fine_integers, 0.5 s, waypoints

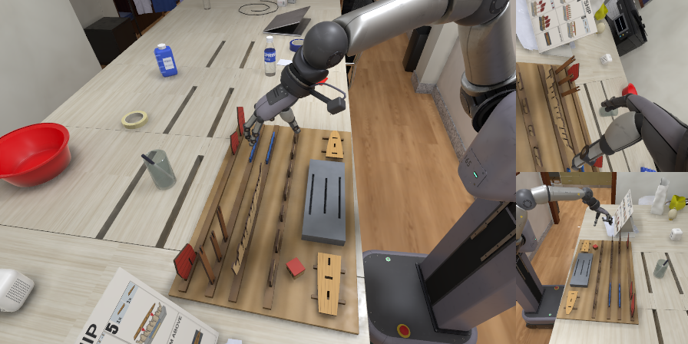R 574 33 341, -3 -21 -98, 95 29 -9, 81, tips 13 -11 103, 20 89 104, 5 90 105, -9 33 56. Base. Camera 536 488 711, 12 -68 -73, -99 -12 -5
57407,3310,34063,18008,24393,-2821,8060,1262,-1061,10321,1983,8889,10431,523,8960,10529,-864,3346,5552,0,0,0

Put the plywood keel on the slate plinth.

62021,11590,36342,19663,23202,-785,8060,1251,-1033,10330,1990,8895,10429,479,8961,10529,-864,3346,5541,41,-44,4
